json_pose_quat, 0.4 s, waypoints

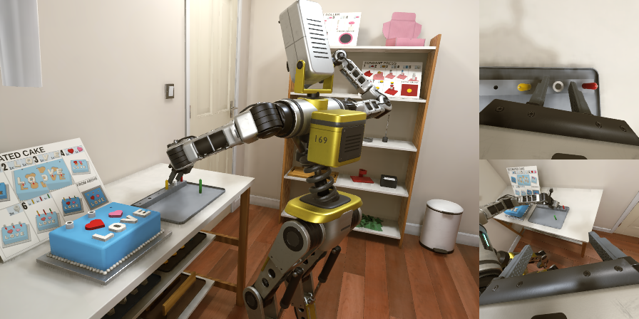R 303 -279 486, 40 67 -62, 83 -55 -5, 110. L 593 215 55, 51 13 -85, 25 -97 0, 39. Base. Camera -621 931 527, 71 -65 -26, -67 -74 4
{"right": {"position": [0.303, -0.279, 0.486], "rotation": [0.225, -0.798, -0.418, -0.371], "gripper": 0.110}, "left": {"position": [0.593, 0.215, 0.055], "rotation": [0.034, -0.955, -0.119, -0.269], "gripper": 0.039}, "base": [0.000, 0.000, 0.000]}

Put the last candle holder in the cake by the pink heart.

{"left": {"position": [0.593, 0.215, 0.047], "rotation": [0.036, -0.954, -0.121, -0.273]}}
